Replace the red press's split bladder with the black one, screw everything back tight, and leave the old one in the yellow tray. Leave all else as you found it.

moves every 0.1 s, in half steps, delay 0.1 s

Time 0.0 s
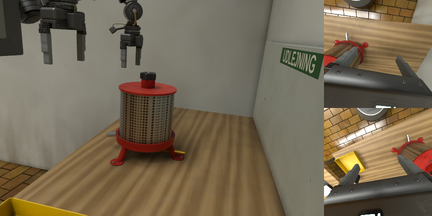C516 R436519421500600500538500593110e379418399 L467532521500600500537500593110e435445570

hold
B504500505
B514500518
B527501535
L508504502 B538502550
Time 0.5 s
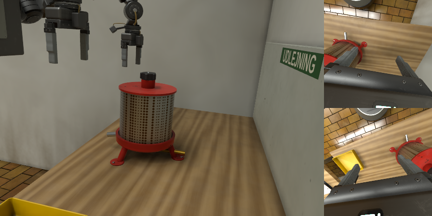C516 R442518425501600500533500595110e389418401 L469531526501600500532499595110e435445574

R512506505 L510506505 B547502560
L505506505 B551503565
B552503568
L496498501 B548503563
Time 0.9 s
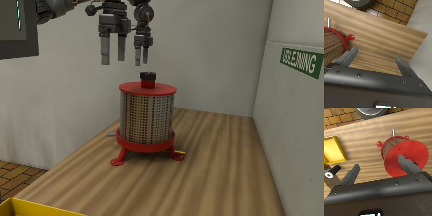C516 R472519445500600500514500599110e422419410 L478532549500600500514500599110e434445589

B541502552
B530501538
R495496496 L497496497 B518501522
L496496494
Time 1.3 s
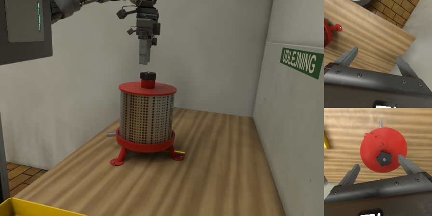C516 R488519460500600499502501600110e442419419 L481532565500600500502500600110e433445598

R492496492 L494494493
hold
hold
hold
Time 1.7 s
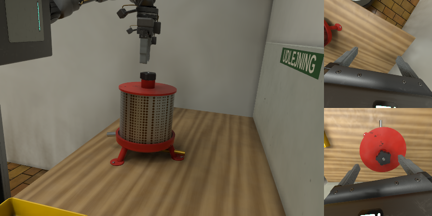C516 R486519459500600500502500600110e442418419 L480531563500600500502500600110e433445598

hold
hold
hold
E499500
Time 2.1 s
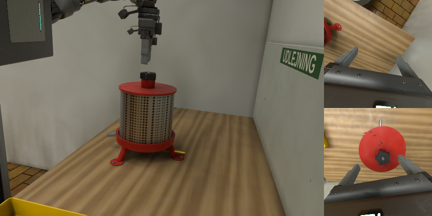C516 R487519459500600500502500600110e442419419 L481532564500600500502500600110e433445598

E484503
E456507
E422512
E394517
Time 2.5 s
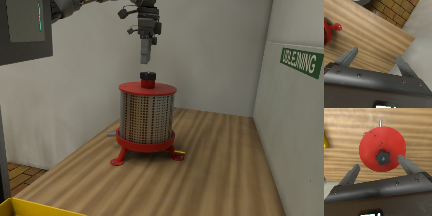C516 R487519459500600500502500600110e442419419 L481532564500600500502500600110e433445598

E382519
E388518
E411514
E445508
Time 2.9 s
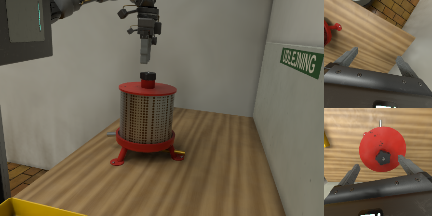C516 R487519459500600500502500600110e442419419 L481532564500600500502500600110e433445598

hold
hold
hold
hold
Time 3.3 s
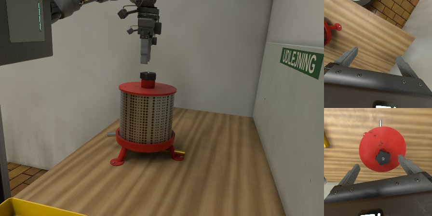C516 R487519459500600500502500600110e442419419 L481532564500600500502500600110e433445598

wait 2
R500500500500536500466
R501500502500574500500
R503500503500590500500e523524480
R503500503500590500500
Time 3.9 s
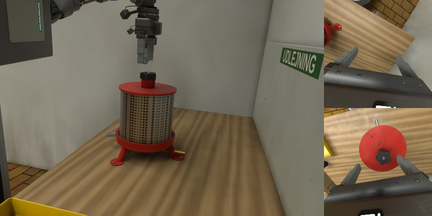C516 R487519459500600500536500593089e445421416 L481532564500600500502500600110e433445598

R503500501500590500500
R501502502500590500500
R501500504500590500500
R501500504500590500500
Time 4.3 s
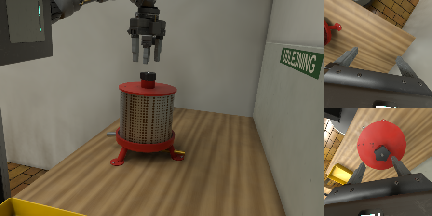C516 R487519460500600500586500552076e448425413 L481532564500600500502500600110e433445598

R503500503500590500500
R503502503500590500500
R503500501500590500500
R501500502500590500500
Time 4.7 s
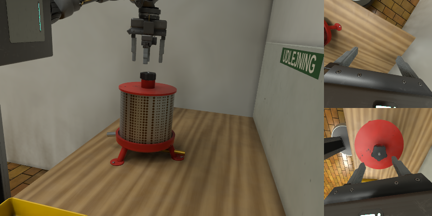C516 R488519461500600500599500488076e451430412 L481532564500600500502500600110e433445598

R501500502500590500500
R501500504500590500500
R503500503500590500500e508512499
R503502503500590500500
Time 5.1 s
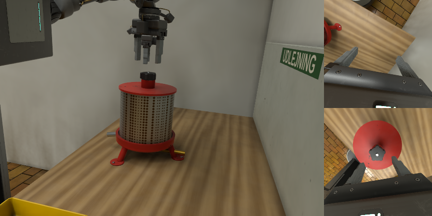C516 R488519461500600500571500429076e454434411 L481532564500600500502500600110e433445598

R501500504500590500500
R501500502500590500500e505512503
R503500501500590500500e497498505
R501500502500590500500
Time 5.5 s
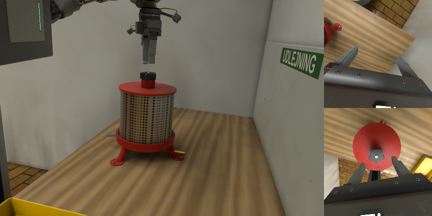C516 R489519462500600500512500401076e455436411 L481532564500600500502500600110e433445598

R501500504500590500500e498496507
R501502504500590500500
R503500503500592500500e500502506
R503500501500592500500e499500504
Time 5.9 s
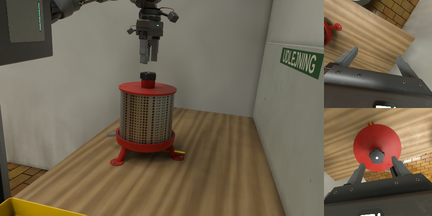C516 R489520463500600500457500410076e455436412 L481532564500600500502500600110e433445598

R501500502500592500500e499498504
R501500502500590500500e499500504
R501500502501590502500e501502504
R503500501501590502500e499500504
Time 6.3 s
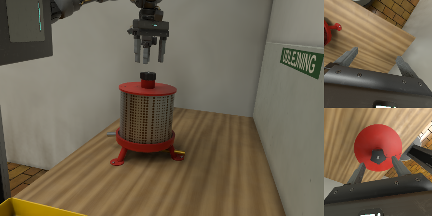C516 R490520463500600500407500464076e455436413 L481532564500600500502500600110e433445598

R503500503500590500500e499500504
R503500503500592500500e499502504
R501500504500592500500e501502504
R501500502500590500500e501502504
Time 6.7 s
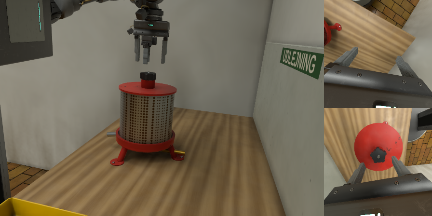C516 R490520464500600500404500529076e455436414 L481532564500600500502500600110e433445598

R501500502500590500500e501502504
R501502502500590500500e499502504
R501500504500588500500
R503500501500578500500
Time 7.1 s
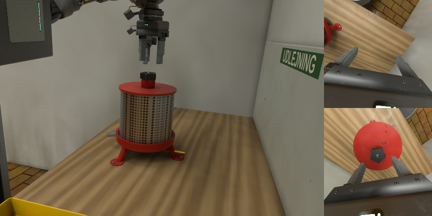C516 R491520464500600500442500582076e455437415 L481532564500600500502500600110e433445598

R503500501500548500500
hold
hold
hold
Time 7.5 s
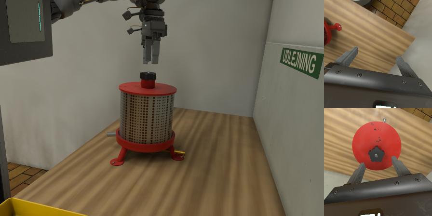C516 R491520465500600500468500595076e456439415 L481532564500600500502500600110e433445598

R494518494500512500500
R490538489502526499500e514522478
R492552490503532501500e516530480
R496552493500532500500e516536486
